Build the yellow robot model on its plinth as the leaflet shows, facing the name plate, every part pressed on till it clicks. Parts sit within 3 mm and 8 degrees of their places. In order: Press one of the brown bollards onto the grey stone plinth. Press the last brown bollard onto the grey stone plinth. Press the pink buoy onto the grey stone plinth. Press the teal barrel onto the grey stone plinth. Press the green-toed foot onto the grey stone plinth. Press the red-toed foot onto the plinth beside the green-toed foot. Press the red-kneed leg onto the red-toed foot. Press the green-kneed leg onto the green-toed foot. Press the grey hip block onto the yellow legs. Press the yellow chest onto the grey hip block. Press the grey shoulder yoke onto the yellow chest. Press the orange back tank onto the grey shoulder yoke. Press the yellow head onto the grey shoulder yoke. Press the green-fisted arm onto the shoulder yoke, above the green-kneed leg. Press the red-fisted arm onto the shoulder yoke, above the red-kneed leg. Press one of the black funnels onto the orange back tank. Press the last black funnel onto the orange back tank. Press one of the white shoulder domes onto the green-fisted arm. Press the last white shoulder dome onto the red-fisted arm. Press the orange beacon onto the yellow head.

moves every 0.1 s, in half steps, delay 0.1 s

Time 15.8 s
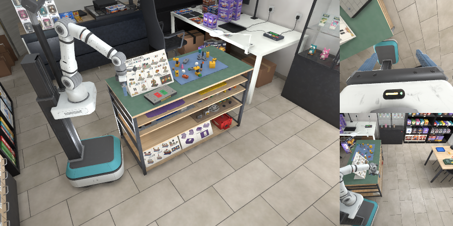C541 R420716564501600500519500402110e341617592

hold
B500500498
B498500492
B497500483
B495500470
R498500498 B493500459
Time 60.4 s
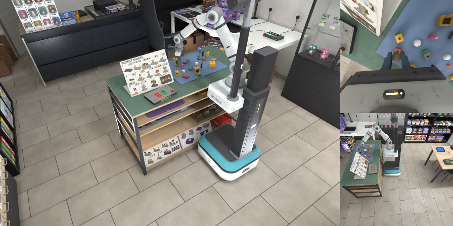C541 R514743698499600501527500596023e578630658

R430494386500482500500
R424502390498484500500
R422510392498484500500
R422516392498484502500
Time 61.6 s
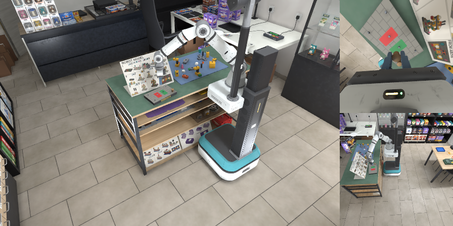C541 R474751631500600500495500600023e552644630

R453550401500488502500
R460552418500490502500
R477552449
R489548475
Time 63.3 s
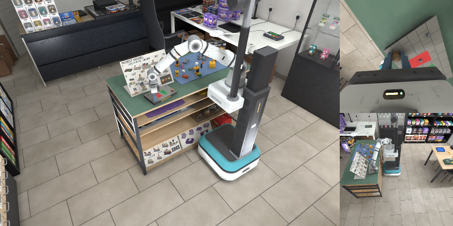C541 R462772608500600500485500599023e539663618

R500524502
R500522502
R500512502
R500502502
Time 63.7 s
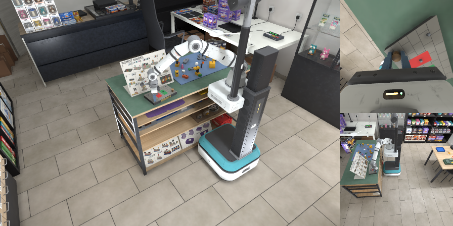C541 R462772608499600500486500599023e539663618

R500500502
hold
hold
R500500502500500500523
hold
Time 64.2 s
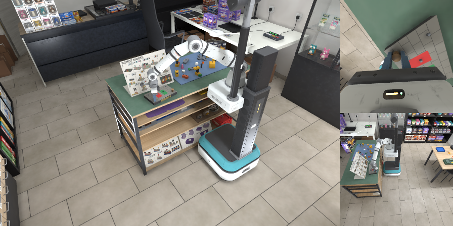C541 R462772608499600500486500599023e539663618

hold
hold
hold
hold
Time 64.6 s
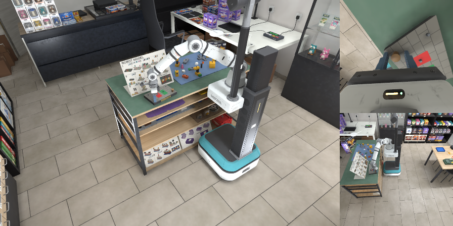C541 R462773608499600500486500599046e539663619

R500484500
R500456500
R511434523500504500500
R527430562500510500500
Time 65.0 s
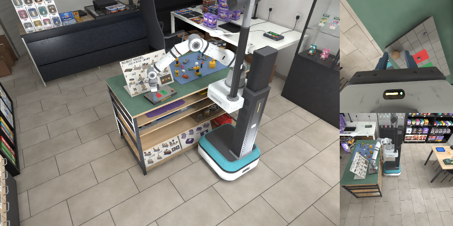C541 R463765610499600500486500599046e542658619

R543442596500516500500
R550454615500518500500
R554466619500520498500
R554472621500520498500
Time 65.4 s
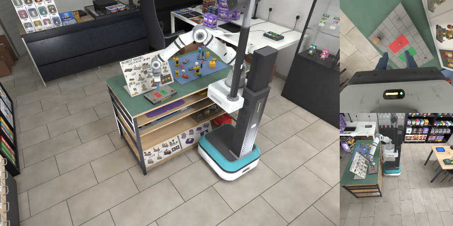C541 R472756631499600500498500600046e550646630

R553478623500520498500
R553480623500520500500
R553484623500522500500
R555486623502522500500
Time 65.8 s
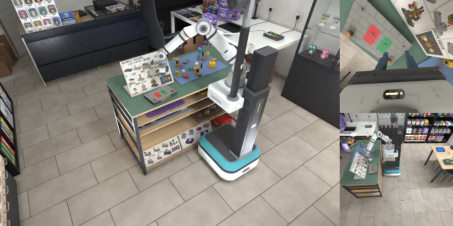C541 R482752652499600499511501599046e556641639

R555488623502520498500
R555488623502520498500
R553490625500520500500
R555494625500522500500
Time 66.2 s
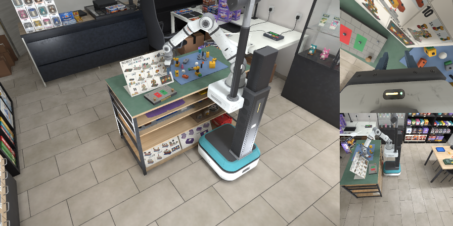C541 R494750677499600500525500597046e564637650

R555496625500520500500
R553496623502520498500
R553498623502520498500
R553502623502522498500
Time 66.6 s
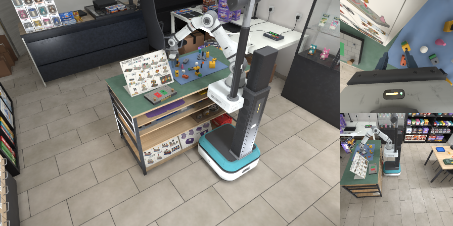C541 R505749701499600500538501592046e569636661

R555508625500522500500
R555512625500520500500
R552516617502518500500
R546524605502518500500
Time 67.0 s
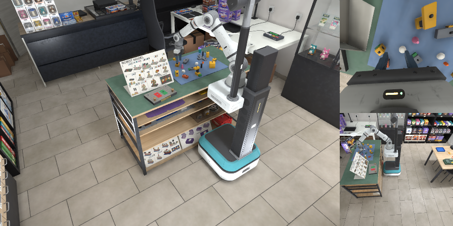C541 R516750726499600499551501586046e574640674

R536530582502514500500
R525536557500510500500
R514530531
R505516512
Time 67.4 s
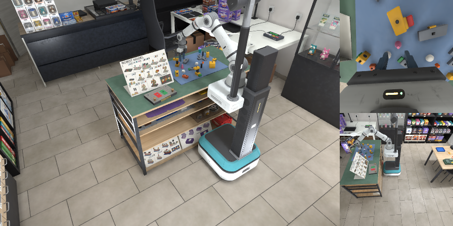C541 R523757741499600499559501581046e575646684

hold
hold
hold
hold
R500524500502502500500
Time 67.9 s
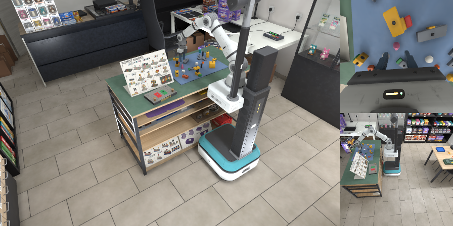C541 R523758742499600500559501581046e575647685

R500552500
R500576500
R500580500
R502570498
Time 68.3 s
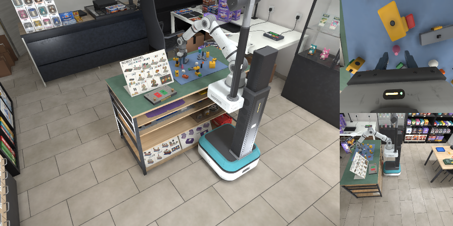C541 R523768742500600500560500580046e573651688

R502552498
R502528500
hold
R500500500
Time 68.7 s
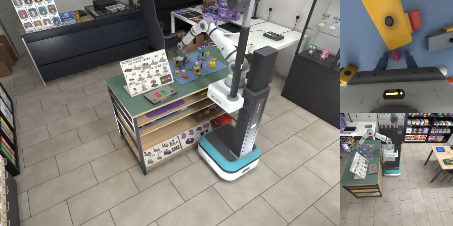C541 R524778742499600501560500580046e570657691

hold
hold
R500500500500500500460
R500500500500500500460
R500500500500500500460
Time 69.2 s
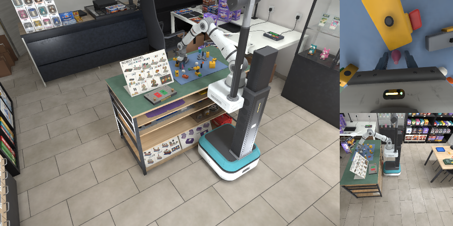C541 R523778742499600501560500580044e570657691

R500498500500500500465
hold
hold
R500486498
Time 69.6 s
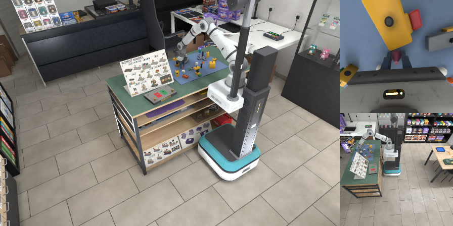C541 R523778742499600501560500580027e570657691

R500460498
R499434476
R495424442500496500500
R491430405500494498500
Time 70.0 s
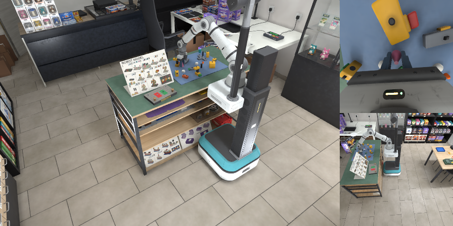C541 R523771741499600501560500580027e572652688

R488446383500492498500
R487462373498492500500
R483474369498490500500
R477480371498490500500
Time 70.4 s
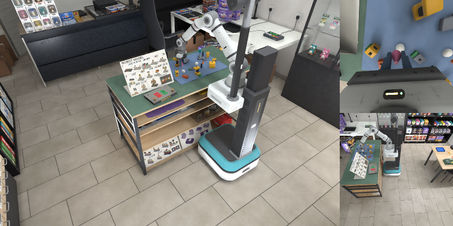C541 R521760720500600501556499583027e574640674

R469486372498490500500
R459492376498488500500
R446498379498488500500
R434502386500488500500
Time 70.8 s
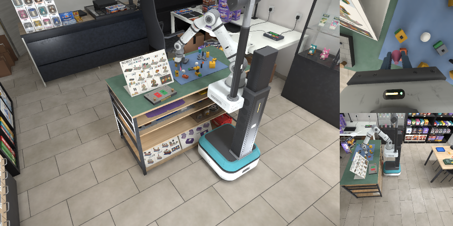C541 R515757694500600501550500587027e572634660

R426506392500490500500
R417512397498490500500
R413516403498490502500
R415524413498490502500
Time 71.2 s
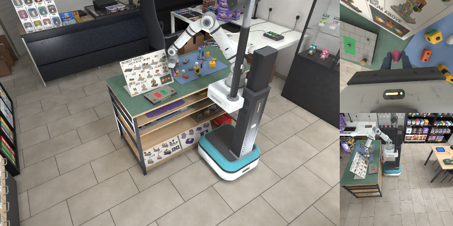C541 R500758672500600501543499590027e564636650

R424530422500492502500
R445538443
R470544468
R490538491498498500500
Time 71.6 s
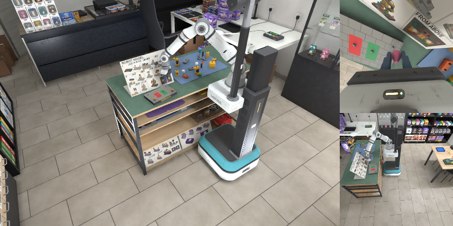C541 R484764656500600501538500593027e552646643

R498520500
hold
R500498500
hold
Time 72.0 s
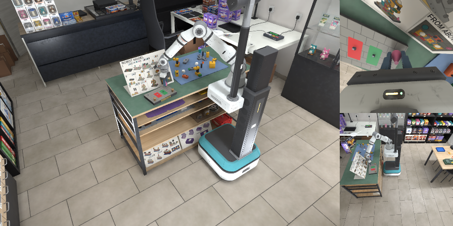C541 R483768656500600500537500593027e551647643

R500502500
R500508500502500502500
R502516500
R502520500
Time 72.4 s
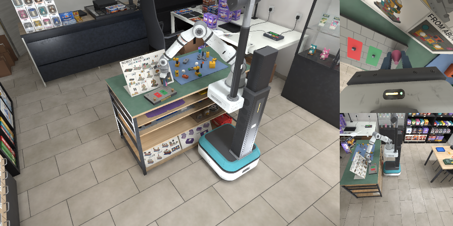C541 R483769656499600500537500593027e551647643

R500520500
R500520500
R500520500
R500520500
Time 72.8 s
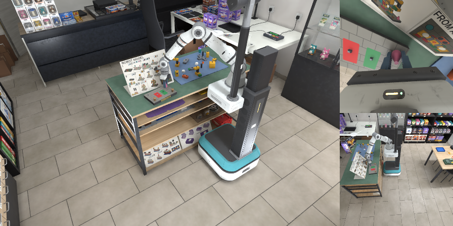C541 R483773656499600501537500593027e549649643

R500526500
R500526500
R502524500500502500500
R502514500
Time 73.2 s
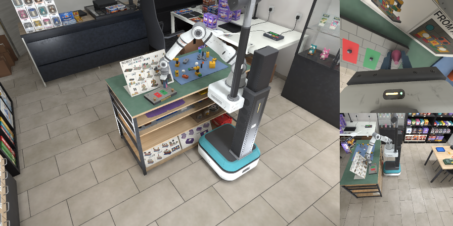C541 R483773656498600501537500593027e549650644

R502504500
R502502500
hold
hold
R502500500500500498521
